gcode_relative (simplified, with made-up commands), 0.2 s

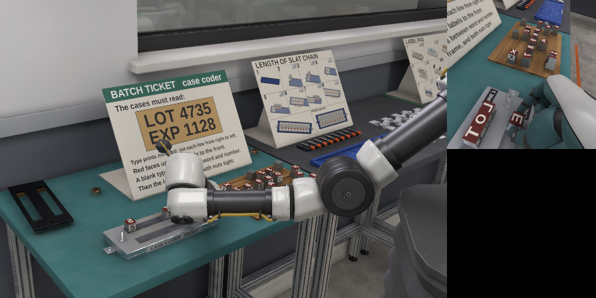R 555 -272 39, 33 -27 -90, -64 -77 0, 12, tips 15 28 124, 15 64 125, 7 45 63, -10 43 56, -22 42 51. Base. Camera 335 744 637, 14 -91 -38, -98 -18 5

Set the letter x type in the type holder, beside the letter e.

G91 G1 X-0.4 Y-0.8 Z6.0
